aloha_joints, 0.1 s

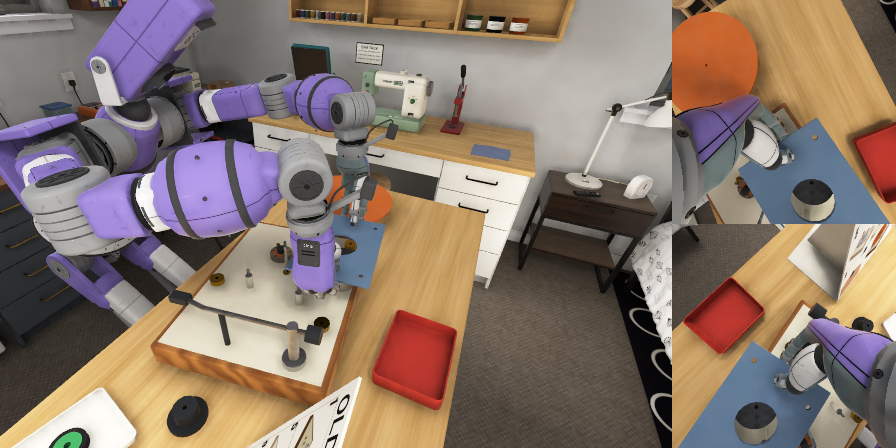R joints 135 38 -92 63 99 -93 115, 638 -216 1016, 6 67 -74, 6 -74 -67, 6, tips 16 36 124, 21 59 125, 4 55 125, -13 56 122. L joints 136 5 -95 50 104 -89 134, 638 -43 1015, 5 -67 -74, -6 -74 67, 7, tips 15 -35 124, 21 -59 125, 4 -55 125, -13 -55 122. Torso joints 355. Base. Camera 741 -649 1423, -19 80 -56, 97 25 3
[2.366, 0.093, -1.656, 0.876, 1.810, -1.557, 2.346, 0.07, 0.015, -0.035, 0.124, 0.021, -0.059, 0.125, 0.004, -0.055, 0.125, -0.013, -0.055, 0.122, 2.351, 0.669, -1.611, 1.097, 1.734, -1.629, 2.005, 0.07, 0.016, 0.036, 0.124, 0.021, 0.059, 0.125, 0.004, 0.055, 0.125, -0.013, 0.056, 0.122, 0.355, 0.000, 0.000, 0.000]

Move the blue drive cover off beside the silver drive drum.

[2.333, 0.088, -1.670, 0.871, 1.784, -1.523, 2.343, 0.00, 0.016, -0.045, 0.121, 0.020, -0.051, 0.123, 0.004, -0.053, 0.124, -0.012, -0.052, 0.121, 2.335, 0.666, -1.657, 1.101, 1.738, -1.568, 2.005, 0.00, 0.016, 0.044, 0.121, 0.020, 0.052, 0.123, 0.004, 0.052, 0.123, -0.013, 0.054, 0.121, 0.354, 0.000, 0.000, 0.000]
